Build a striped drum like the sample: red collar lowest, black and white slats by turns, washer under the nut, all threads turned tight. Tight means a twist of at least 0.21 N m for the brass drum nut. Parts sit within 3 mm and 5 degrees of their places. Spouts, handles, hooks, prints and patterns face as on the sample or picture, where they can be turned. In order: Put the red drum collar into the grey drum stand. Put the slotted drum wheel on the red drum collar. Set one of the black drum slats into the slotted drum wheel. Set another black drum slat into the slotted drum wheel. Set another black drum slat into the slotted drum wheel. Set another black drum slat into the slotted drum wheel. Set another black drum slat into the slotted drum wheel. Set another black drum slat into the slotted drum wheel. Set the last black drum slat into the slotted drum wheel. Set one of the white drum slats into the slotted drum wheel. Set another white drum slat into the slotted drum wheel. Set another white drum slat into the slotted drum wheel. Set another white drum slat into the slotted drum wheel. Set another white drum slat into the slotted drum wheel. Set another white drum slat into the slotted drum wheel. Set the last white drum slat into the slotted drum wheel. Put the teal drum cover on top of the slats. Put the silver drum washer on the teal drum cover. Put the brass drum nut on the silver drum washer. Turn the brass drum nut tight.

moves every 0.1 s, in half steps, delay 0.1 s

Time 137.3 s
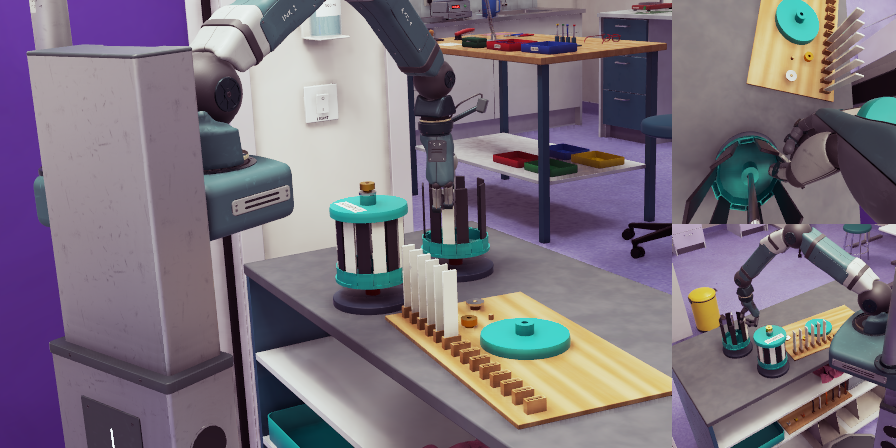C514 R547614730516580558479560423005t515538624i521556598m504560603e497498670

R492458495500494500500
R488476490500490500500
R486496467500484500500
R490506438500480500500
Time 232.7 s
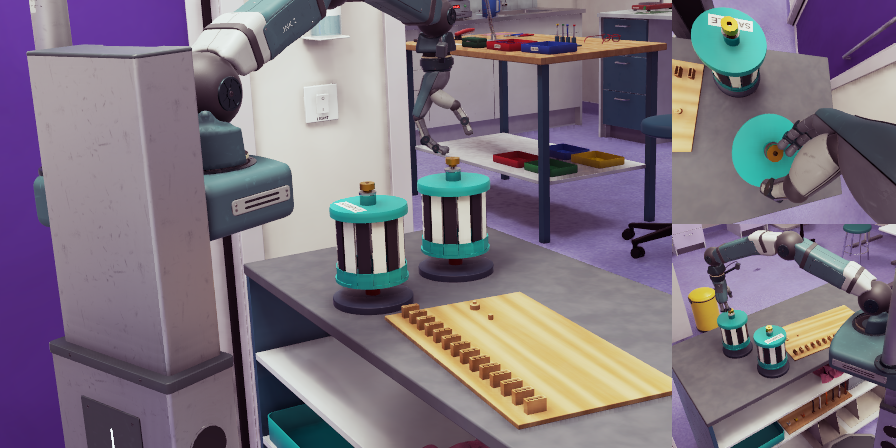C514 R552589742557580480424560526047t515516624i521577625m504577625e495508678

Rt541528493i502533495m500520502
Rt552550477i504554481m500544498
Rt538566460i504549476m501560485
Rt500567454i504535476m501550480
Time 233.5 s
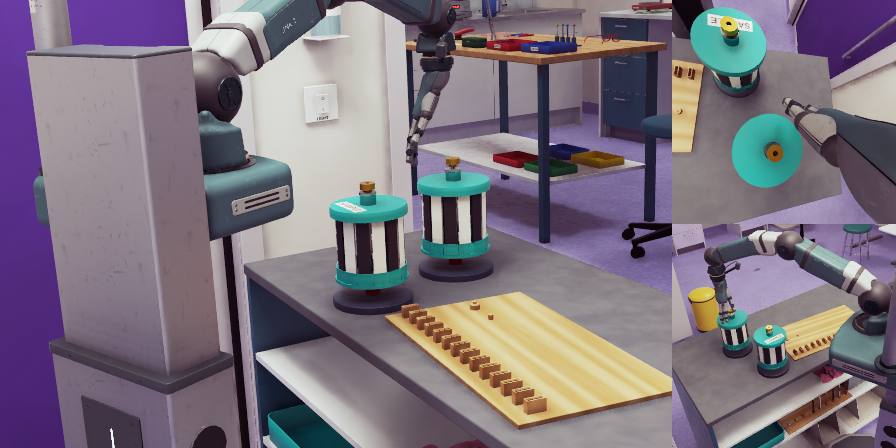C514 R552589742557580480425560526027t558602575i526642598m504648608e495508678

Rt504495504i497451510m500455514
Rt505494505i497453501m500443505
Rt504495502i499470495m500454495
Rt503497502
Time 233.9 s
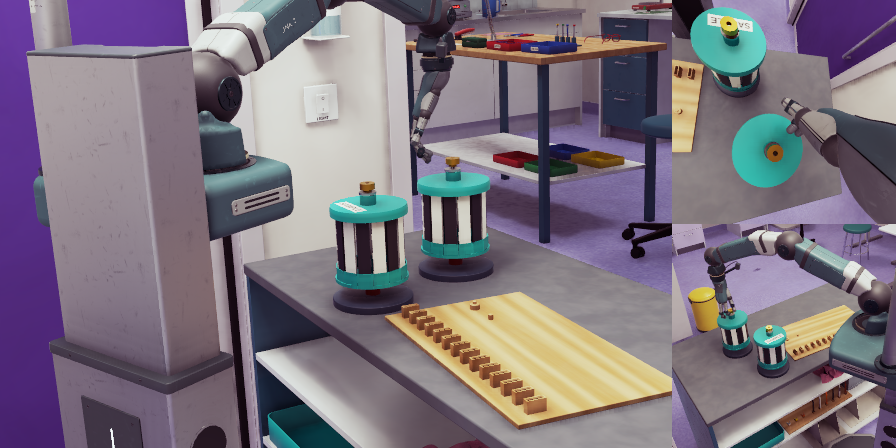C514 R552589742557580480425560526000t561599578i523595611m504608619e495508678

Ri500494497m500491496
Ri500496497
R500500500500498500500i499484491m500484492
R500502500500488500500
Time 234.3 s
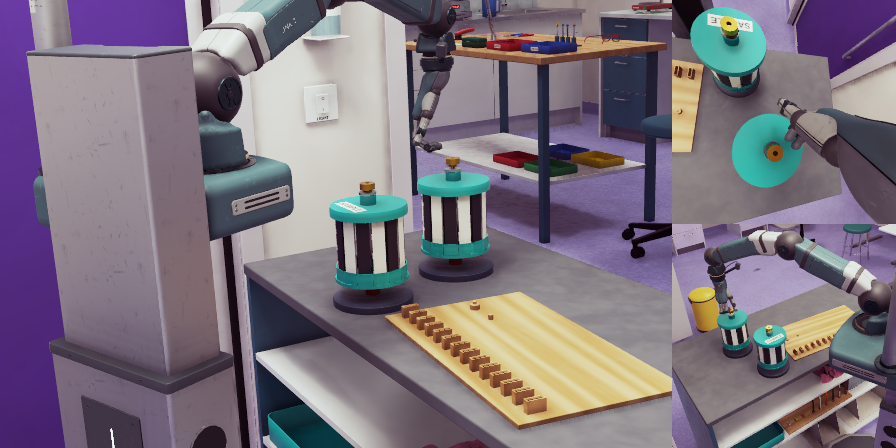C514 R552589742557580480425560526000t564596580i523581606m504584611e495508678

R499504498500476500500i500491495m500490494
R499508498500454500500i500497498m500497498
R499512496500434500500t499500500i500497497m500496497
R499516496500422500500i500496497
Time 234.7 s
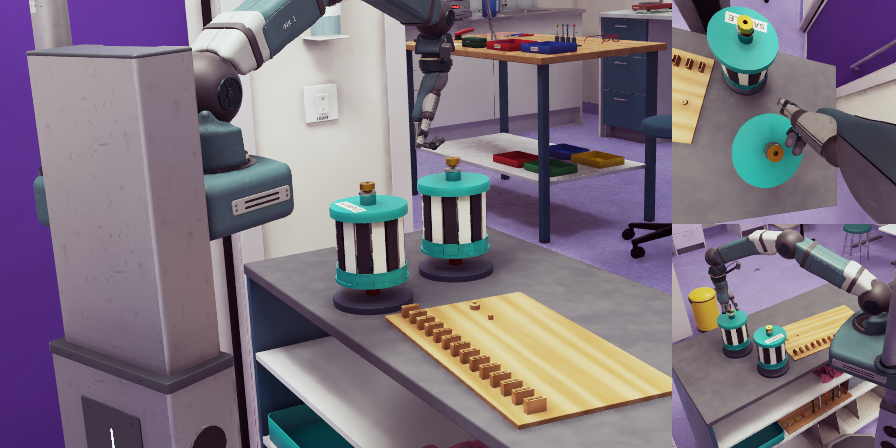C514 R552589742559580490421560513000t564596580i523568599m504571604e495506678

R499516496500418500500t501499500i500498499m500498498
R500516496500418500500
R501514497500424500500
R501510497500442500500
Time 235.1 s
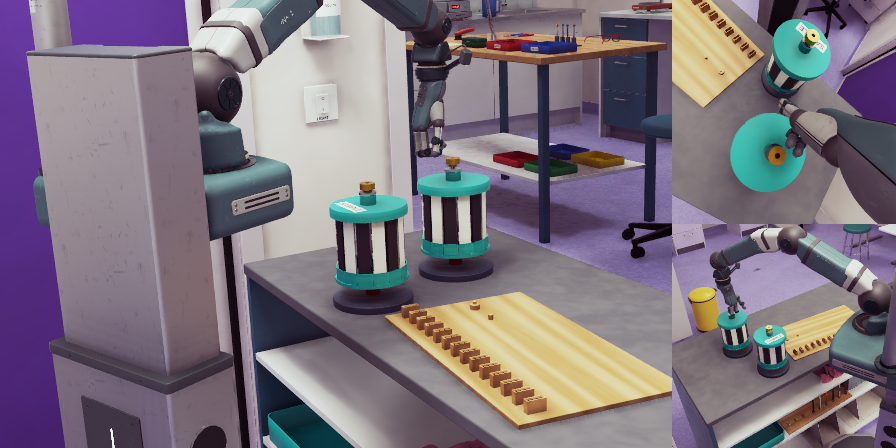C514 R552593743555580524427560468000t564596580i523565596m504567601e494502676

R501508497500462500500
R500502500500482500500
hold
hold
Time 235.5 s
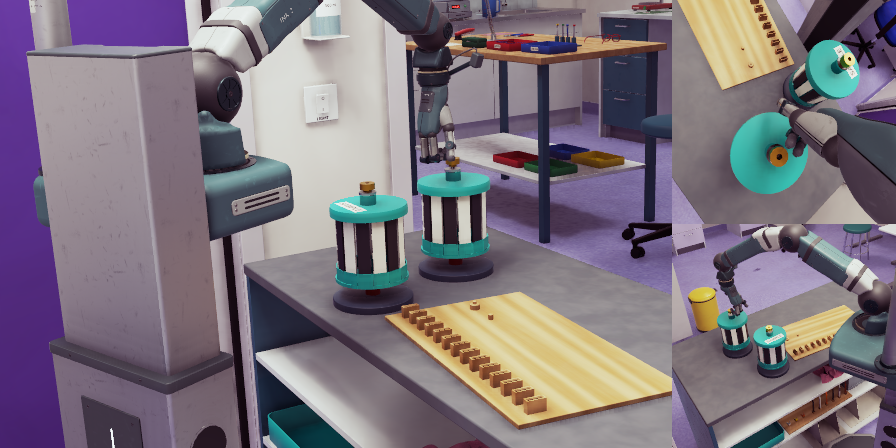C514 R552595743545580540440560447000t565595580i523565597m504568602e494501675

hold
Rt504491505
Rt502492504
Rt511486506
Rt525471506
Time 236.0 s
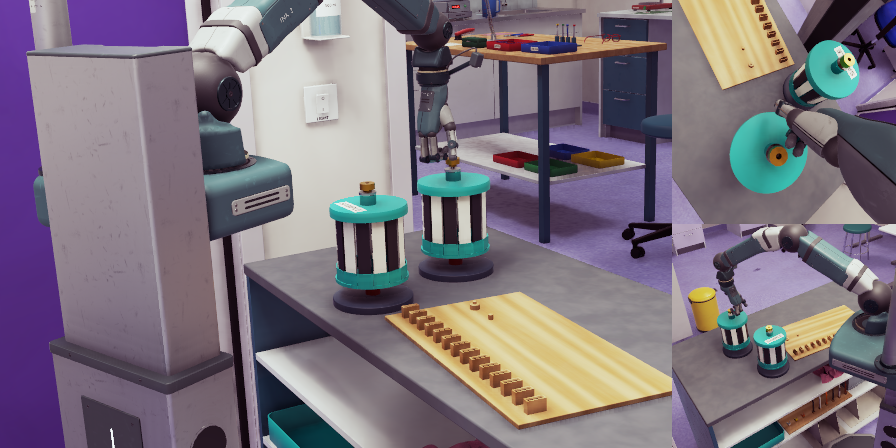C514 R552594743545580540440560447000t566590583i523565597m504568602e494501675

Rt525471505
Rt520468504
Rt509473506
Rt504474506
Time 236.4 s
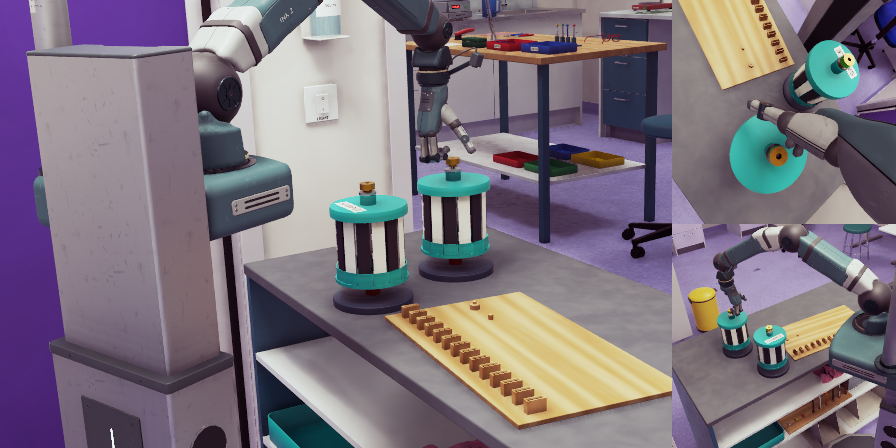C514 R552594743545580540440560447000t592560590i523565597m504568602e494501675

Rt503475504
Rt499476505
Rt499476503
Rt496475503
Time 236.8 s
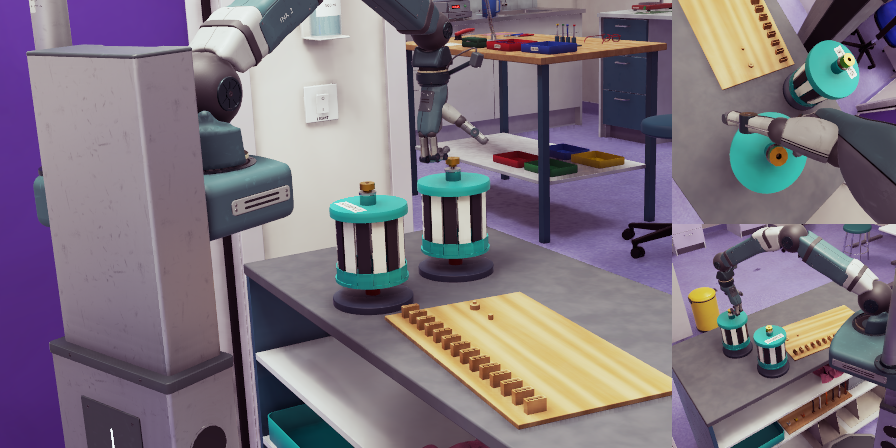C514 R552594743545580540440560447022t596530596i523565597m504568602e494501675

Rt493489505
Rt490492506
Rt490504507
Rt490505506
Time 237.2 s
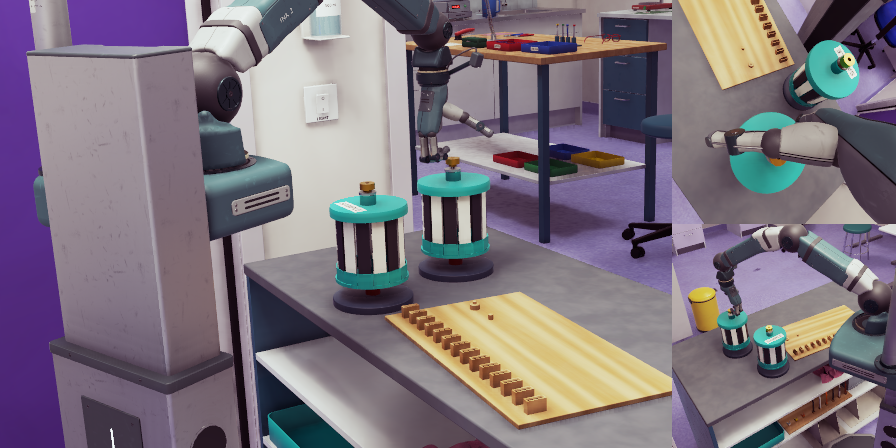C514 R552594743545580539440560447041t589510602i523565597m504568602e494501675

Rt484500510
Rt480498511
Rt479500511
Rt478501509
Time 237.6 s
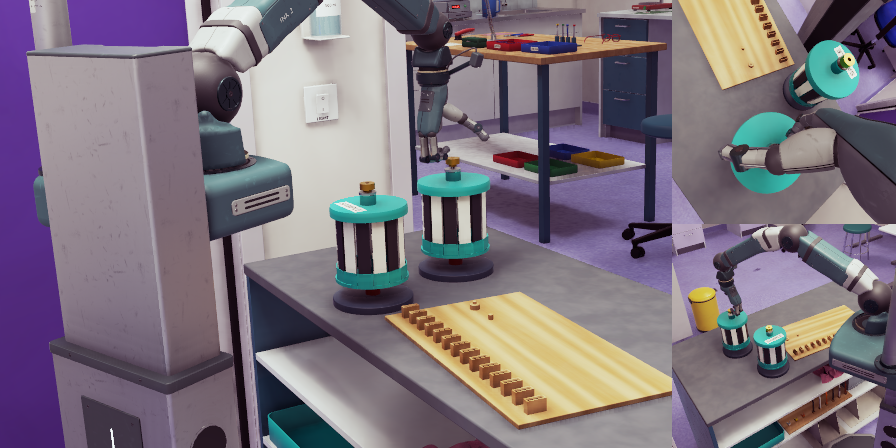C514 R552594743545580539440560447040t572511613i523565597m504568602e494501675

Rt478497507
Rt478497506
Rt477500504
Rt479506502
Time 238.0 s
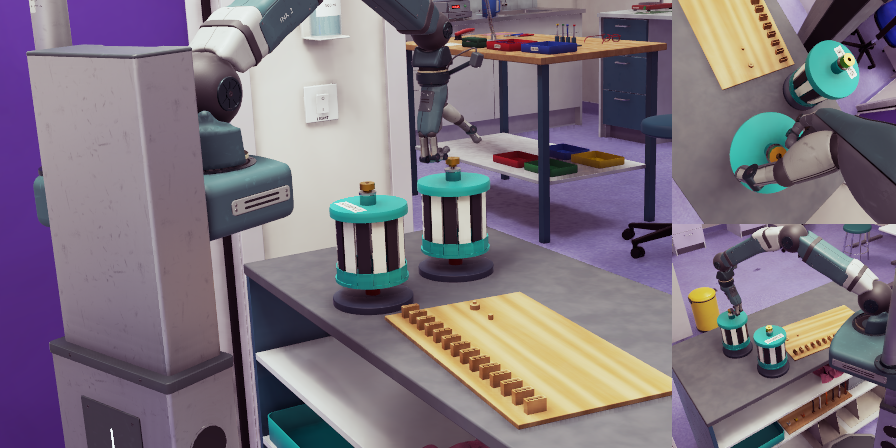C514 R552594743545580539440560447042t545510624i523565597m504568602e494501675

Rt482510500
Rt484511499
hold
hold
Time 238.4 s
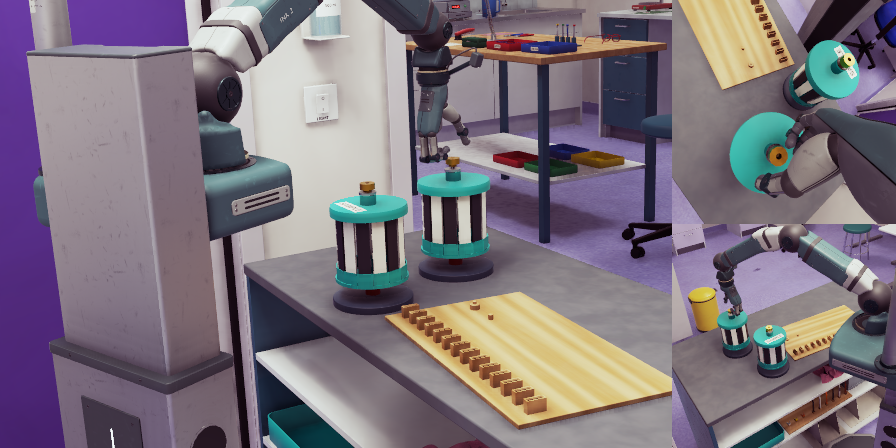C514 R552594743545580539440560447033t521518625i523565597m504568602e494501675

hold
hold
R502514499
R503526501
R505530502
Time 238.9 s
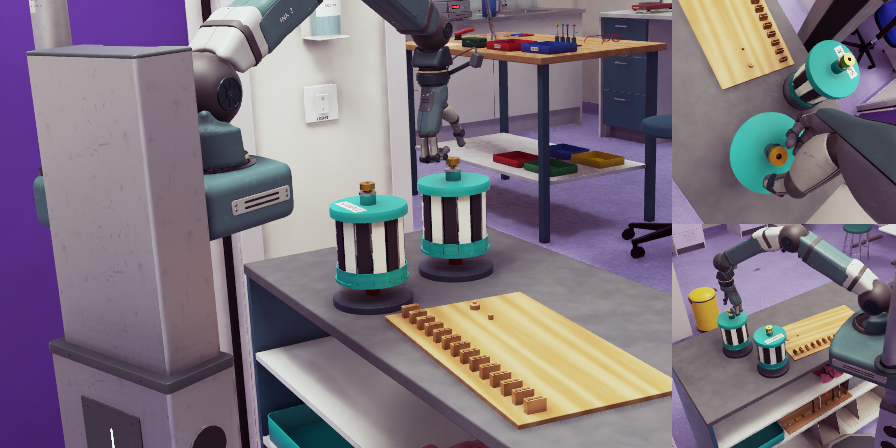C514 R552595743545580540440560447029t515522625i523565597m504568602e494501675

R505526502
R503516501
hold
hold
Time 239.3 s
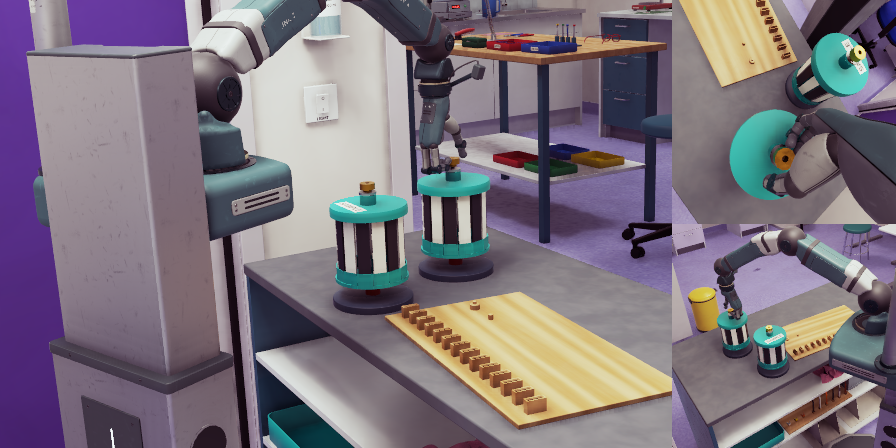C514 R552600743545580539440560447029t515522625i523565596m504568601e495504676

Rt499510500
R503500501t500515498
Rt501515498
Rt502516497
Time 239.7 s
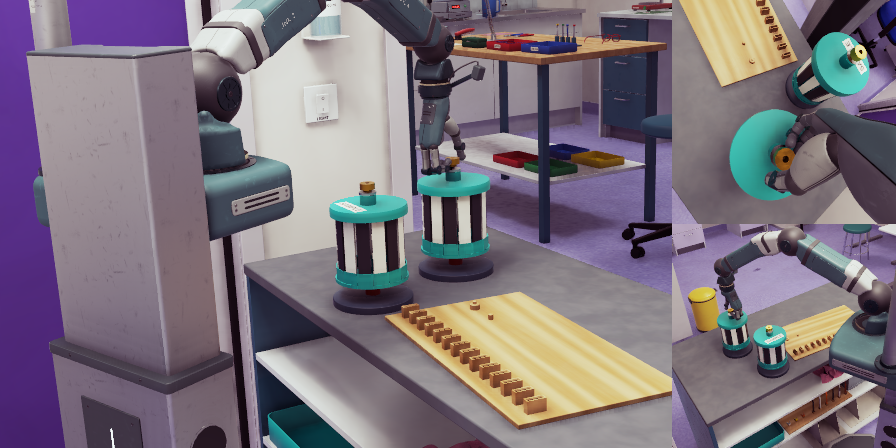C514 R552600743545580539440560447022t514529625i523566596m504568601e495504676

Rt502514496
Rt502516495
Rt502516495
Rt502516495
hold
Rt502516494
hold
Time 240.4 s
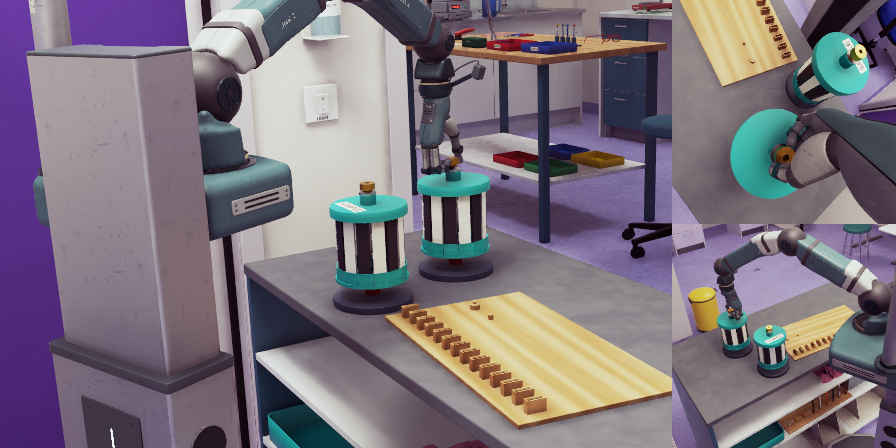C514 R553600744545580540440560448015t515538624i523568596m504569602e495504676

hold
R500504500500546500500
R503506501500594500500
R501506502500616500500
R501506504500618500500
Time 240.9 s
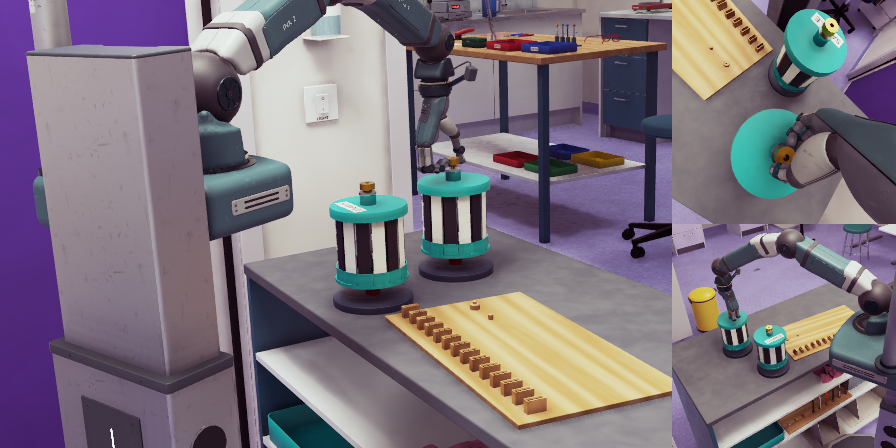C514 R553600743558580518424560476015t515539624i523568596m504569601e495507677

R503506503500620500500
R503504501500620500500
R503504501500620500500t503515494
R503506503500618500500t504515494
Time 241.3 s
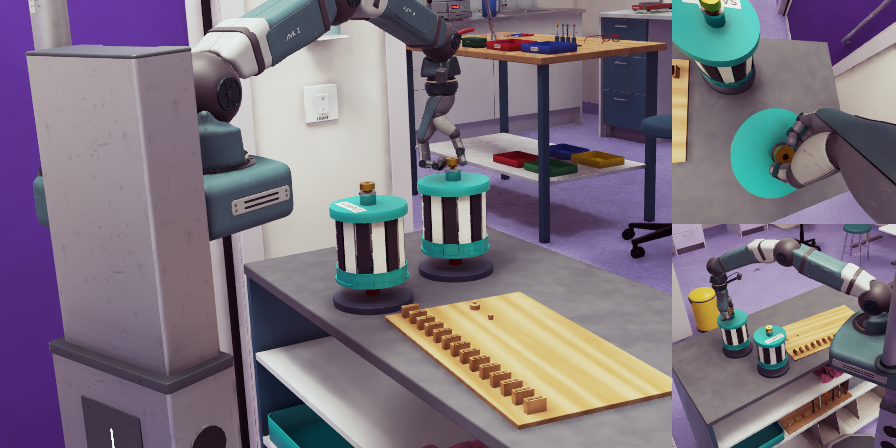C514 R553600741552580469431560541014t515539624i523568596m504569601e497515680

R503506503500618500500
R503504501500620500500
R503504501500620500500
R503504501500618500500t501515494
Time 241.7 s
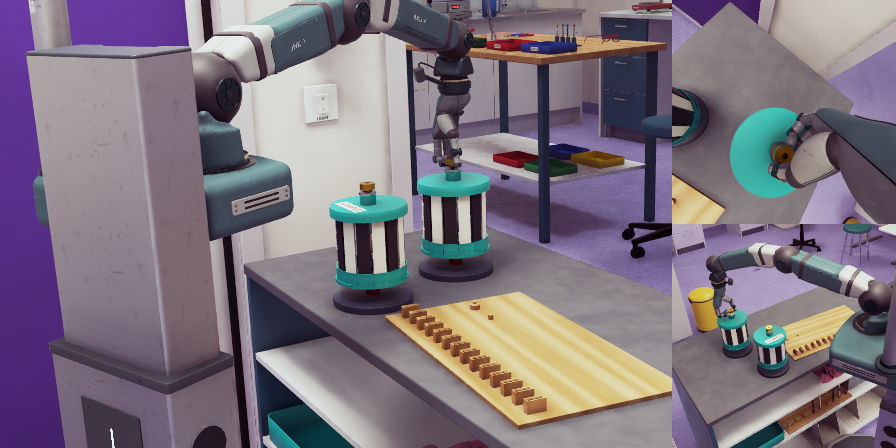C514 R552600740511580441485560578014t517539624i523568596m504568601e500523681

R503504503500620500500
R503504503500620500500
R503504503500620500500
R503504501500620500500
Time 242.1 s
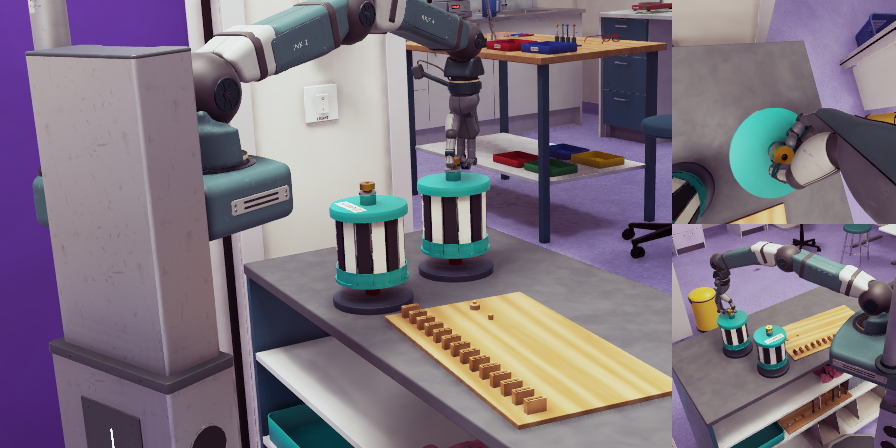C514 R550601740464580452548560564015t515538624i523567596m504568601e503523679

R503504503500620500500
R504504500500620500500
R504504500500620500500t505516494
R504504500500620500500t506516494
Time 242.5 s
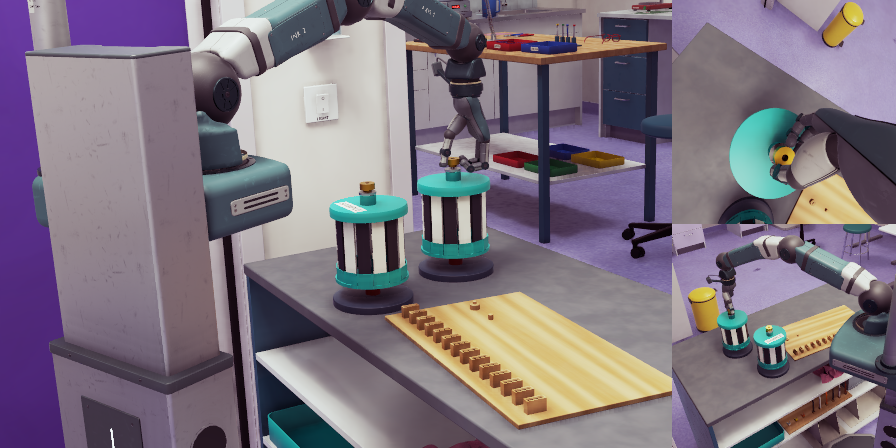C514 R549601741440580495580560507015t513538624i523567596m504568601e503515676

R504504500500620500500t507516494
R503504501500620500500t508516494
R504504500500618500500t508516494
R504504500500618500500i500498500
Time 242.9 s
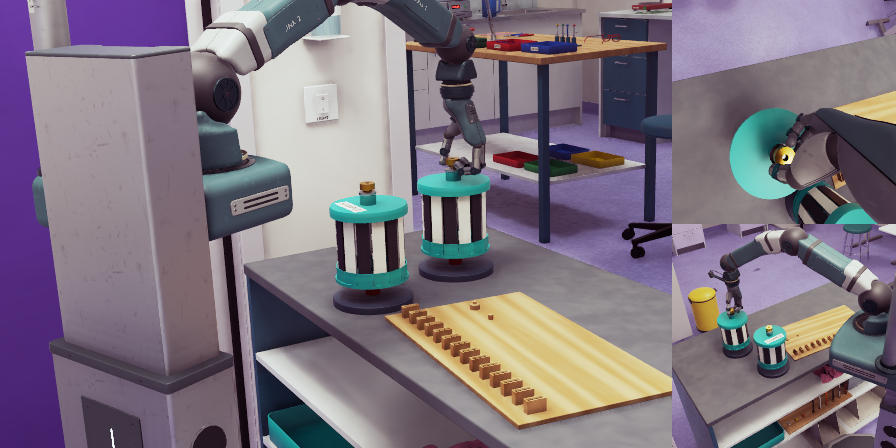C514 R549601743456580541558560445015t516538624i523567596m504568601e500506673

R504504500500620500500
R504504500500620500500
R502502499501620502500
R501502497499612503500t502516494
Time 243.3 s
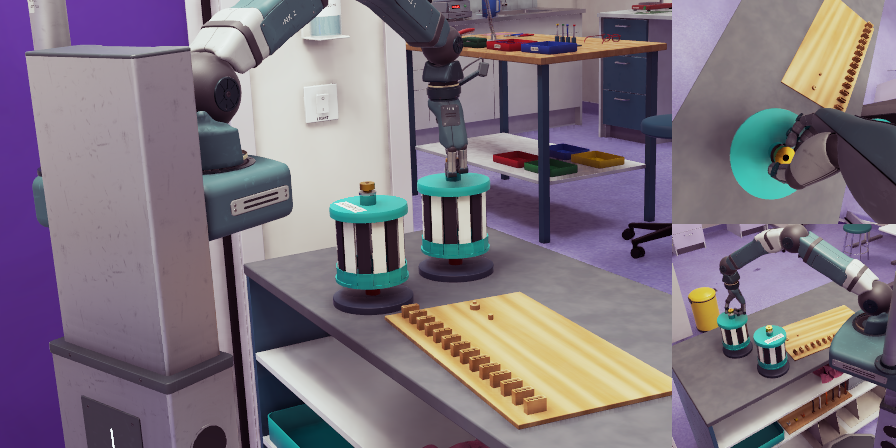C514 R551601744502579561498561421015t517538624i523567596m504568601e497503673

R503504497499572503500
R502504495t501516494
R502502495500506500500
hold
